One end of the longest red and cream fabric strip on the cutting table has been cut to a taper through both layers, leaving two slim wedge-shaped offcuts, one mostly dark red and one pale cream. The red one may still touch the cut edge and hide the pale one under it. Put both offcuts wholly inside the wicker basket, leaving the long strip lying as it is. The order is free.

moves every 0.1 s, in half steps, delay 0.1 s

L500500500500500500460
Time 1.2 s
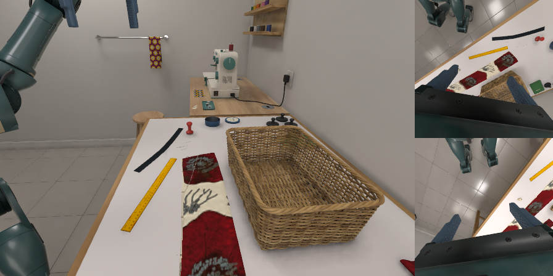C527 R396507277500600500565501576110e326467252 L450497368501600500566500576110e402477414

L505514507500504500460
L515536518500512500460
L527562530500522500460e518542536
L534582537500528500460e506540538
L537592543500530500460e495534535
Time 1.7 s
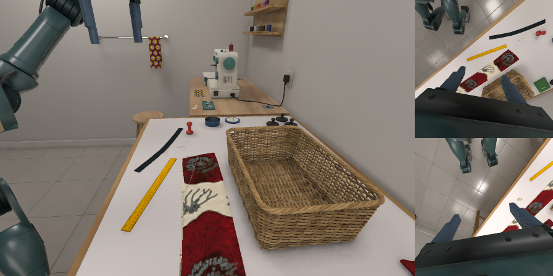C527 R396507277500600500565501576110e326467252 L454506372501600500574500568075e404482418

L537592543500532500500e493530532
L537592545500532500500e499536531
L537592545500532498500e507548531
L537592543500532498500e513558532
L539592544500532498500e515556528
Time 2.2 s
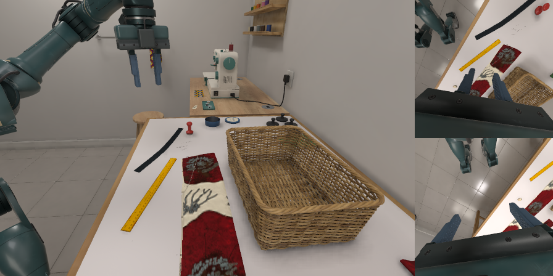C527 R396507277500600500565501576110e326467252 L464531383501600499590499543040e405492427

L537592543502530500500
L535594543502530500500
L535594539502532498500
L534596537500532498500
L530596534500526498500
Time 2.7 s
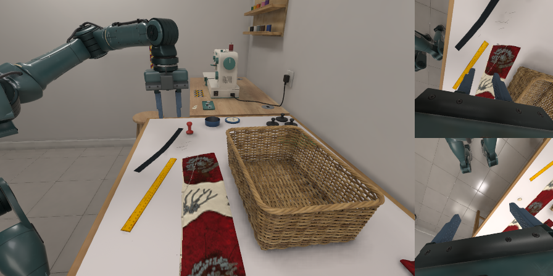C527 R396507277500600500565501576110e326467252 L474557394501600500599499515040e408506432

L527600532502520500500
L523602529502514500500
L518604522
L512590514500500498500
L505566507
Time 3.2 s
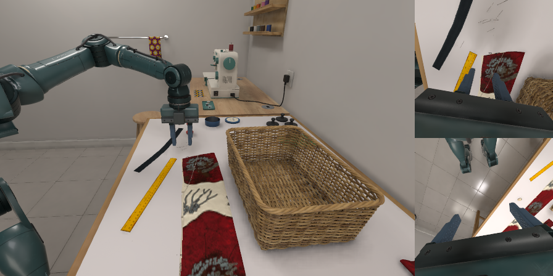C527 R396507277500600500565501576110e326467252 L479584401501600500600499501040e411512433

L502538502
L500514498
hold
hold
hold
L500502502
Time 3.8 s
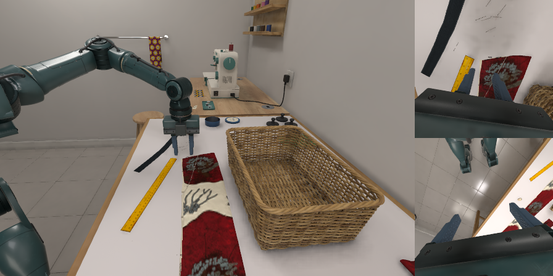C527 R396507277500600500565501576110e326467252 L480591402502600500600498501040e413514433

L502506502
L504508501
L504510501
L504510501
L504510499
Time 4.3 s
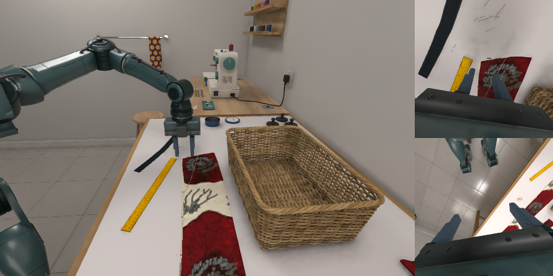C527 R396507277500600500565501576110e326467252 L481593402502600500600498501040e414515432

L502510500
L500510500
L500512500
L500512500
L500512502
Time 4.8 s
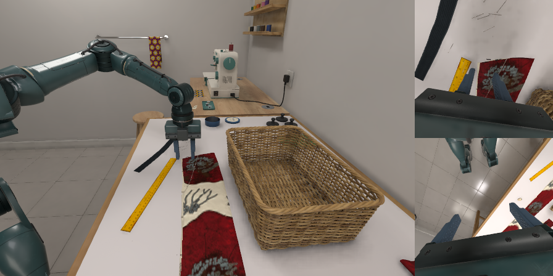C527 R396507277500600500565501576110e326467252 L481596402502600500600498501040e415516432

L500512502
L500512500
L500510500
L500510500
L500512500
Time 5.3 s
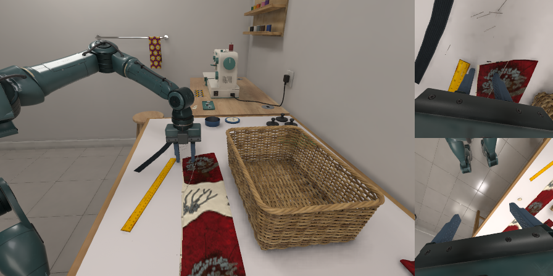C527 R396507277500600500565501576110e326467252 L481599402502600500600498501040e416516432

L500512500
L500500500
hold
hold
hold
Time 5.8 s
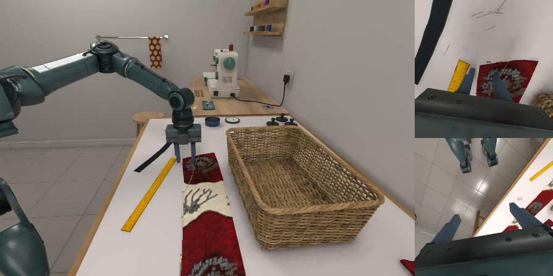C527 R396507277499600500565501576110e326467252 L481599402502600500600498501040e416517432

hold
hold
L496502486
L494506475500500500460
L495506479
hold
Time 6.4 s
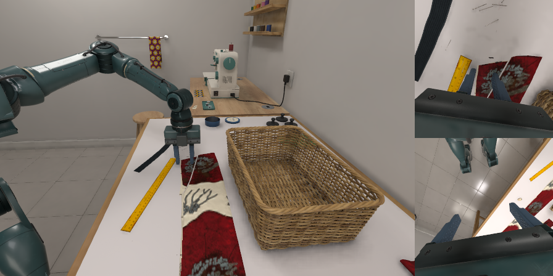C527 R395507277500600500565501576110e326467252 L481599399502600500600498501032e416517432

hold
hold
hold
hold
hold
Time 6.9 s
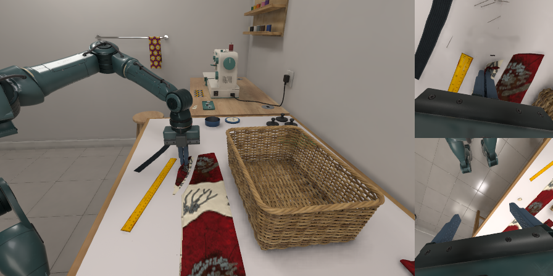C527 R395507277500600500565501576110e326467252 L480599399502600500600498501002e416517431

L500504502
L500492502
L500476500
L501446492
L499420484
L499404482
L501398480
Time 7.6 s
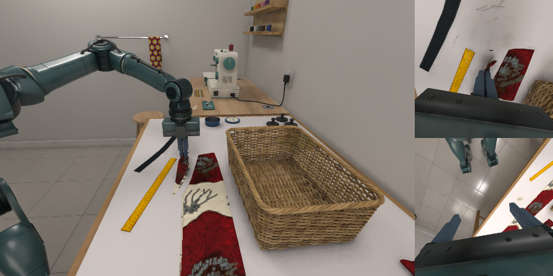C527 R396507277500600500565501576110e326467252 L480588397502600500600498501002e415515432

L501396480
L500396478500502502500
L499402478
L501410482
L500430486
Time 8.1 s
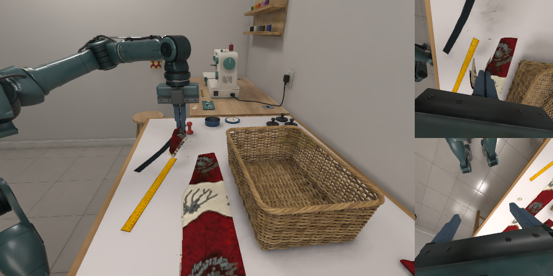C527 R396507277500600500565501576110e326467252 L480561392502600500600498501002e416515431

L500452490e511492490
L501476494e503486493
hold
hold
hold
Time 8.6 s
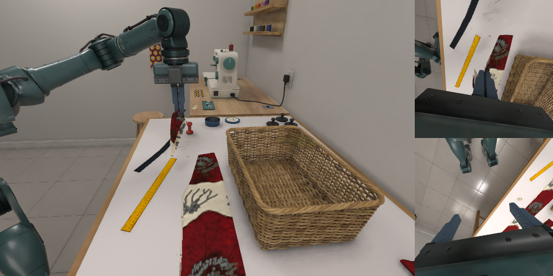C527 R396507277500600500565501576110e326467252 L480549389501600500600499502002e419514429

hold
hold
hold
hold
hold
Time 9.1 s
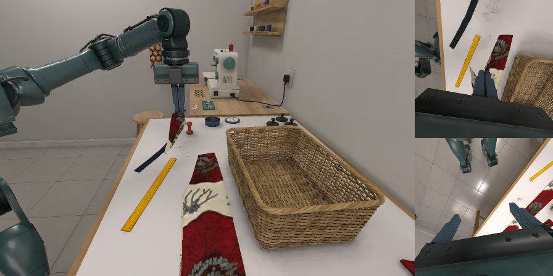C527 R396507277500600500565501576110e326467252 L480550390501600500600499502002e419514429

hold
hold
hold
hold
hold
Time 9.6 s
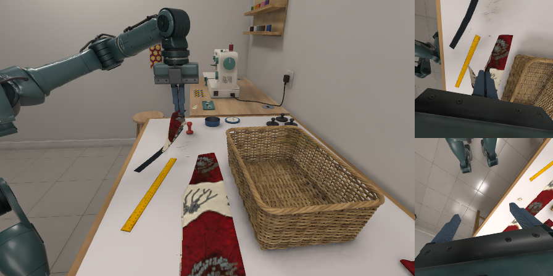C527 R396507277500600500565501576110e326467252 L480550390501600500600499502002e419514429

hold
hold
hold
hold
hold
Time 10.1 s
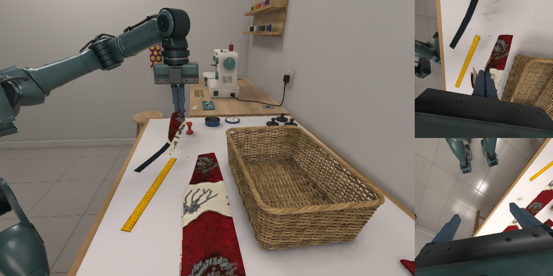C527 R396507277500600500565501576110e326467252 L480550390501600500600499502002e419514429

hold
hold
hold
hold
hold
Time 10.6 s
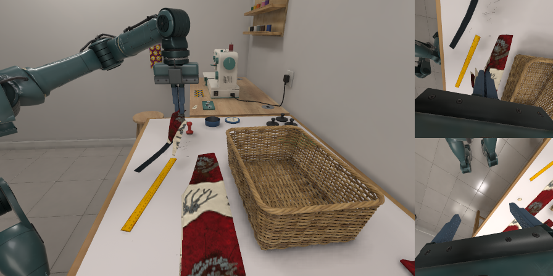C527 R396507277500600500565501576110e326467252 L480550390501600500600499501002e419514429

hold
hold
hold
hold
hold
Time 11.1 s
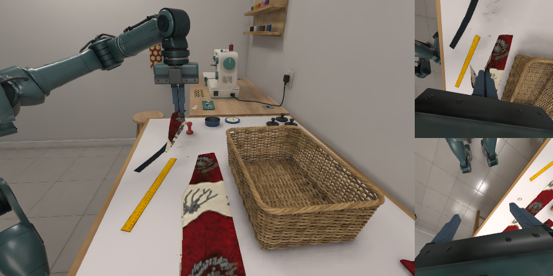C527 R396507277500600500565501576110e326467252 L480550390501600500600499502002e419514429

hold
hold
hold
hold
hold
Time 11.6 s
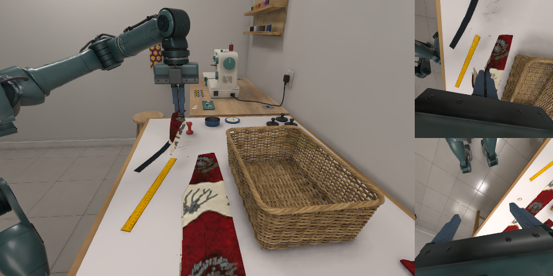C527 R396507277500600500565501576110e326467252 L480550390501600500600499502002e419514429

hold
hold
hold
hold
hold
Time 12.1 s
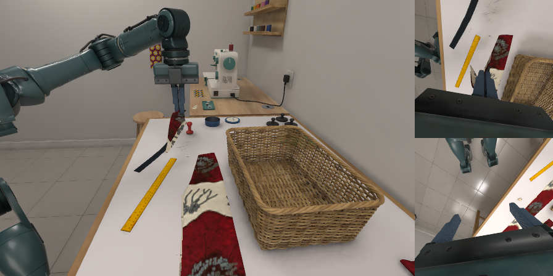C527 R396507277500600500565501576110e326467252 L480550390501600500600499502002e419514429

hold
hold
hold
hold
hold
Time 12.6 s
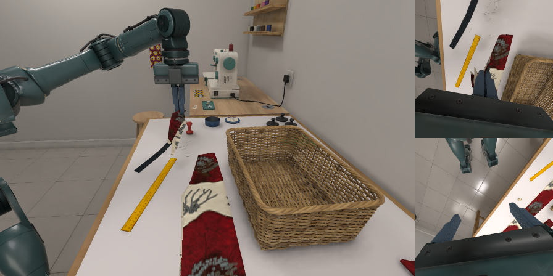C527 R396507277500600500565501576110e326467252 L480550390501600500600499502002e419514429

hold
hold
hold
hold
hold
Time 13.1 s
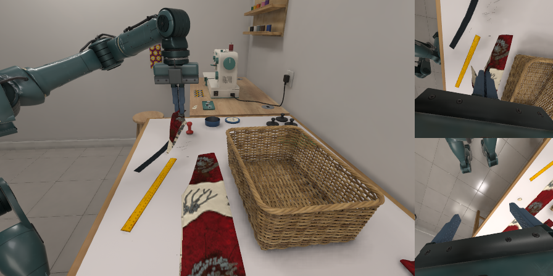C527 R396507277500600500565501576110e326467252 L480550390501600500600499502002e419514429

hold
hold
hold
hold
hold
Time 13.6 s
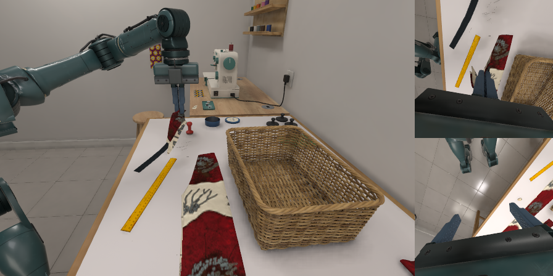C527 R396507277500600500565501576110e326467252 L480550390501600500600499502002e419514429

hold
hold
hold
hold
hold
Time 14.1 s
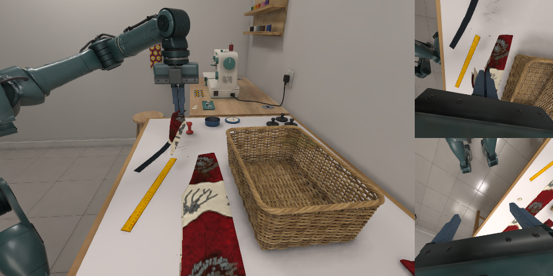C527 R396507277500600500565501576110e326467252 L480550390501600500600499502002e419514429

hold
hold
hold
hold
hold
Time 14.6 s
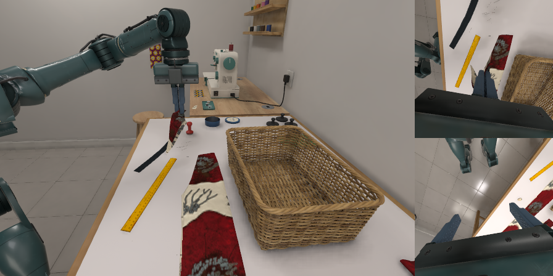C527 R396507277500600500565501576110e326467252 L480550390501600500600499502002e419514429

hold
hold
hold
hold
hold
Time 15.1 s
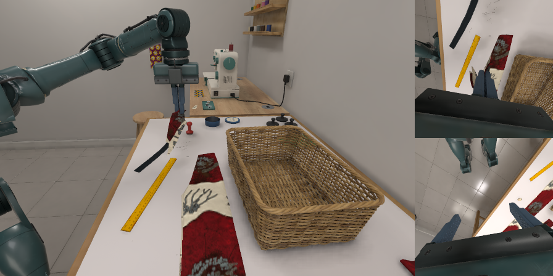C527 R396507277500600500565501576110e326467252 L480550390501600500600499502002e419514429

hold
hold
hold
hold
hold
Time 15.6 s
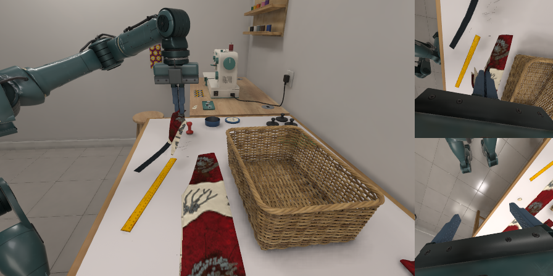C527 R396507277500600500565501576110e326467252 L480550390501600500600499502002e419514429

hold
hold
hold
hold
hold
